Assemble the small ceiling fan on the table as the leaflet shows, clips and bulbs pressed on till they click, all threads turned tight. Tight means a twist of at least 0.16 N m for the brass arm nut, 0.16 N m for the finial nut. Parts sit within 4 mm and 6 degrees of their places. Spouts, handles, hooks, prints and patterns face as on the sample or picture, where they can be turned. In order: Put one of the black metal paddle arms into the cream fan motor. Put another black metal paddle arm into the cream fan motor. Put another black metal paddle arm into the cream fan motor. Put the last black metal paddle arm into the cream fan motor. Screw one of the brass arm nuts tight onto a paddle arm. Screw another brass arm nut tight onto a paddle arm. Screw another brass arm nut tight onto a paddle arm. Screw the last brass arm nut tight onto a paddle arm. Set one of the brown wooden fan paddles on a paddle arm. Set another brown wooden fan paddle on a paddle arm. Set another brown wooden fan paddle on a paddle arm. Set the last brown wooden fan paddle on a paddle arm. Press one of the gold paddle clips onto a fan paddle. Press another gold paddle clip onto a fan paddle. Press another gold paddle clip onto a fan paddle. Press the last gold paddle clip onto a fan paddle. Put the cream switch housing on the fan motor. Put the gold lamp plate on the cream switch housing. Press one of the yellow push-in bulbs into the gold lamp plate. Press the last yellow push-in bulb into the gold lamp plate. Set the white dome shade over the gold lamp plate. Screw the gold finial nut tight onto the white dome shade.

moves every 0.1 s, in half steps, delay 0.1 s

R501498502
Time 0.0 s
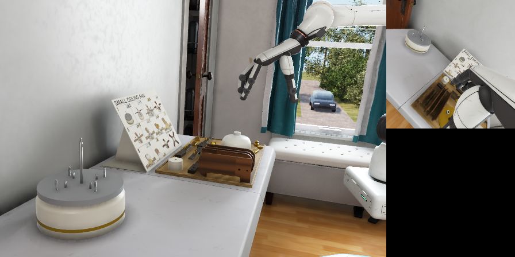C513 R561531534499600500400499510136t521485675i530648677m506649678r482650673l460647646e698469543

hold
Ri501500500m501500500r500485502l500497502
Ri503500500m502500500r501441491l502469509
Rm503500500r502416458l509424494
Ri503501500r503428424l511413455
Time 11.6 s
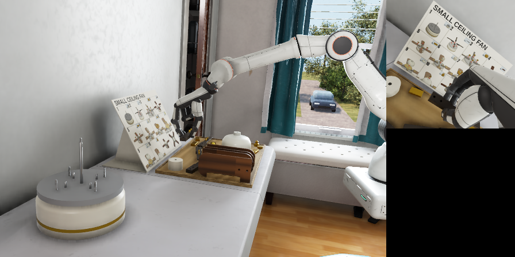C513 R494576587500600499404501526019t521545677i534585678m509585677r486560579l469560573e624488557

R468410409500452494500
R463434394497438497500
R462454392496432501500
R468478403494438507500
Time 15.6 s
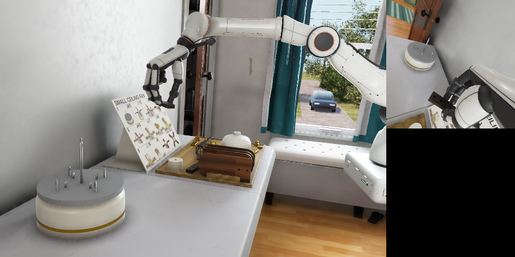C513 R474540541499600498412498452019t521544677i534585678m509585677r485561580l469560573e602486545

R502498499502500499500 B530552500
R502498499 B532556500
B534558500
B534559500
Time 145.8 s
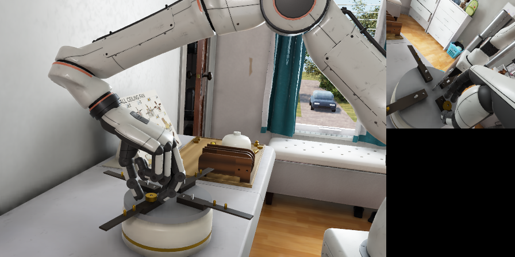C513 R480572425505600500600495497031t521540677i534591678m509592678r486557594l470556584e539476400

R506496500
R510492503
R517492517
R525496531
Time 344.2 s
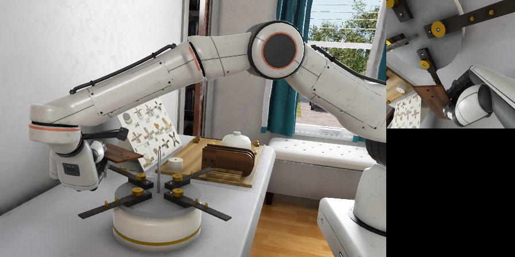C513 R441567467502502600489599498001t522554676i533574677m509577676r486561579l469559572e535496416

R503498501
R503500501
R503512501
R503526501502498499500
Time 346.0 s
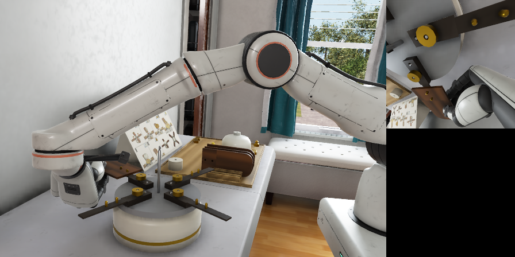C513 R441577467501500600487599500002t521553676i533574677m509577676r486561579l469559572e533500415

Rt500499500i500502500m500502500
Rt500498500i500502500m500503500
Rt500495500i500507500m500505500r500499502l500499502
Rt501495500i501510500m500505501r500500505
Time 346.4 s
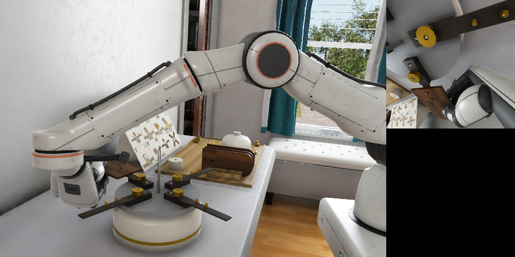C513 R441577467501500600487599500006t521550676i533576677m509580676r486561579l469559572e533500415

Ri501509501m500504502r500498505l501497507
Rt500500501m500503502r500497509l501499505
R501498497r500497508l502497505
R497498486t500501500r500499507l501499506
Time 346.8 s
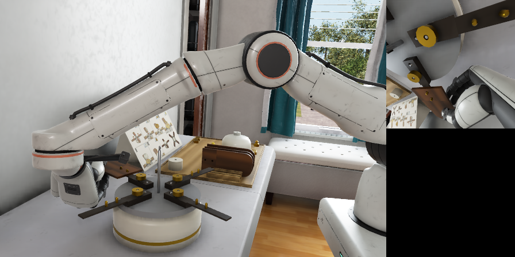C513 R441577467501500600487599500019t521546676i534586678m509585677r486559586l469556578e533500415

R490498469r500500503
R483498451r500500502l500500503
R480496439l500500502
R482486449501500502500
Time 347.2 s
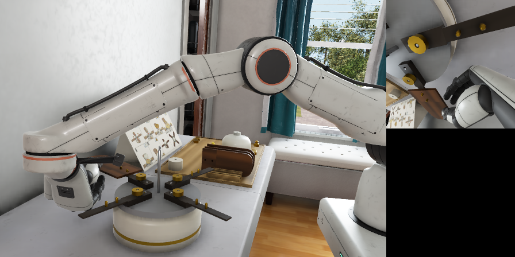C513 R439577460501500600487599500018t521547676i534586678m509586678r486557593l470555584e531503412

R486470469501504504500
R489444489498516516500
R494424502494528528500
R507426523492542540500
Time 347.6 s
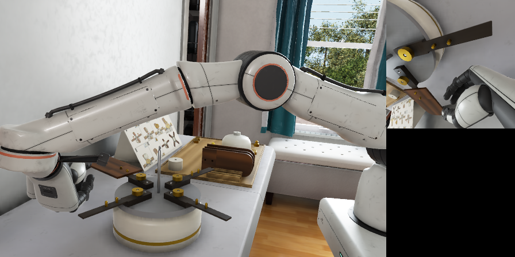C513 R435571452506501600482598500018t521547676i534586678m509586678r486557593l469555585e530509409

R518444540491552549500
R528462554493556552500
R535468561493558554500
R544478567493558554500
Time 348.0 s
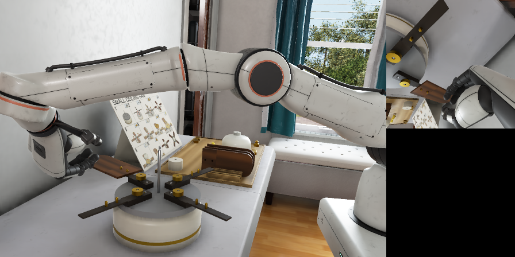C513 R440559459538515591450587507018t521547676i534586678m509586678r486557593l469555585e530507414

R547486570495556552500
R549492575496556551500
R552494578496556551500
R558496580498558550500
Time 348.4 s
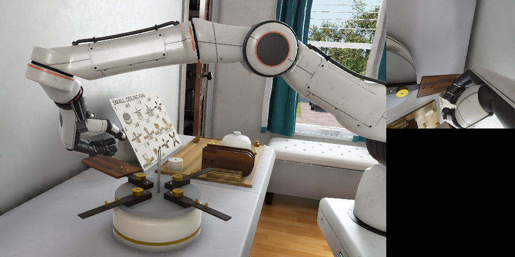C513 R451557473563539567428562531018t521547676i534586678m509586678r486557593l469555585e535493424

R560500582498558550500
R563504585500558549500
R569504587500560549500
R571506588502560549500
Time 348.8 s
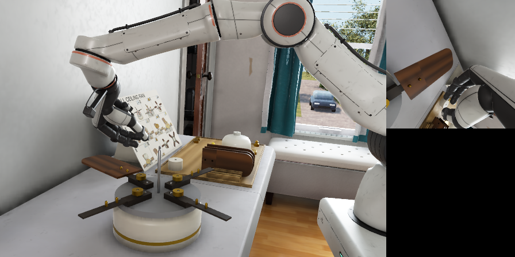C513 R464559489566564538430535563018t521547676i534586678m509586678r486557593l469555585e546480434

R573506587504560548500
R576506584504560548500
R580506582506562547500
R582506582506562547500
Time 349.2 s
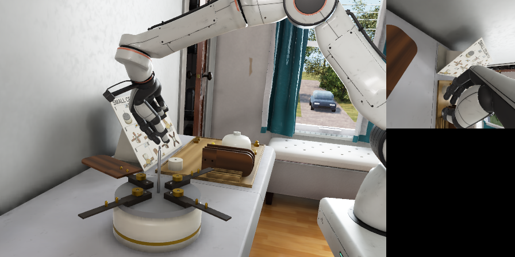C513 R479562506549586511457513589018t521547676i534586678m509586678r486557593l469555585e560469442

R584506581507562545500
R592504582507562545500
R596504580508558542500
R601502581508548531500
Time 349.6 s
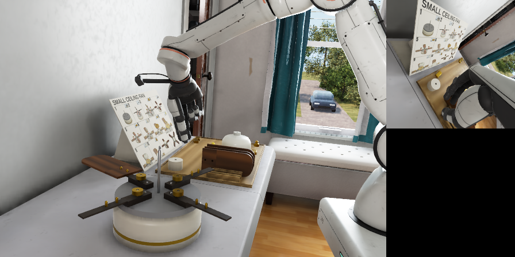C513 R496565523518598498501502600018t521547676i534586678m509586678r486557593l469555585e574461446

R602502580506534521500
R603504582504518511500
R601506581
R589510572
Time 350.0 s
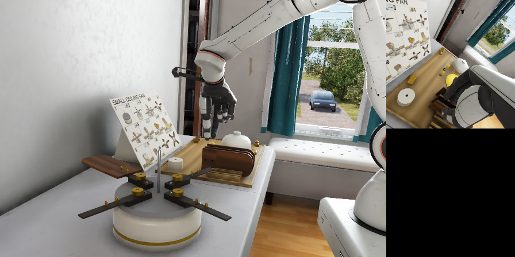C513 R517566541498600499527501596018t521547676i534586678m509586678r486557593l469555585e586457448

R573510559
R551508536
R531504518
R513500506
